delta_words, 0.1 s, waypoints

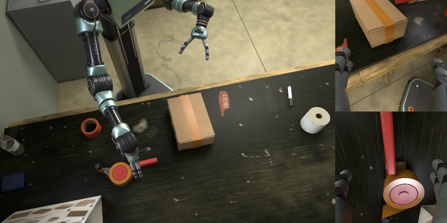R -218 1219 390, 0 100 -1, 20 -1 -98, 126, tips 0 -75 145, 12 74 147, -12 74 146. L 84 1120 950, -27 57 -78, -95 -1 32, 126, tips 0 75 146, 12 -74 147, -12 -74 147. Base. Camera 1318, -5 88 47, 100 5 0

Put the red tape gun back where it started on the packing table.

R left 50 up 32 near 9 tipnear 1 cw 4 tipright 4t500500500i500500500m500500500 L right 0t500500500i500501500m500500500 B500499500
